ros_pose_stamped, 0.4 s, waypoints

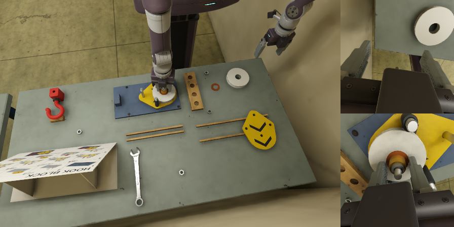R 342 -143 71, 0 0 -100, -24 -97 0, 43. L 279 342 149, 1 0 -100, 0 -100 0, 94. Base. Camera 792 -180 816, -39 6 -92, 15 99 0
right_pose: {position: {x: 0.3415, y: -0.1430, z: 0.0710}, orientation: {x: 0.993, y: -0.119, z: -0.002, w: 0.000}}
right_gripper: {position: 0.0427}
left_pose: {position: {x: 0.2792, y: 0.3419, z: 0.1486}, orientation: {x: -1.000, y: 0.000, z: -0.004, w: 0.000}}
left_gripper: {position: 0.0940}
base: {forward: 0.0000, left: 0.0000, turn_left: 0.000}

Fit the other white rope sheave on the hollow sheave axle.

right_pose: {position: {x: 0.3421, y: -0.1433, z: 0.0852}, orientation: {x: 0.992, y: -0.124, z: -0.003, w: 0.000}}
left_pose: {position: {x: 0.2811, y: 0.3389, z: 0.1443}, orientation: {x: -0.999, y: 0.045, z: -0.004, w: 0.000}}
base: {forward: -0.0003, left: 0.0000, turn_left: 0.000}
